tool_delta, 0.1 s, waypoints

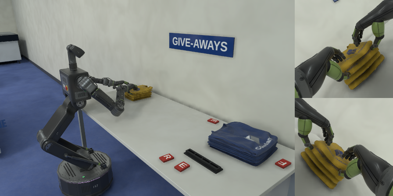R -168 737 2259, 33 78 53, 41 -62 67, 45, tips 15 19 124, 21 79 125, 4 79 125, -12 80 121, -28 82 109. L -238 741 2353, 61 79 9, -77 62 -14, 50, tips 15 -14 124, 21 -79 125, 4 -79 125, -12 -79 122, -28 -81 109. Base. Camera 828, -1 34 94, 100 3 0

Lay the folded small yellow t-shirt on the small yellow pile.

R500499501501501499509t500491501i500500500m500500500r500500500l500500500 L500499500500500500501t500500500i500500500m500501500r500500500l500500500 B500500500
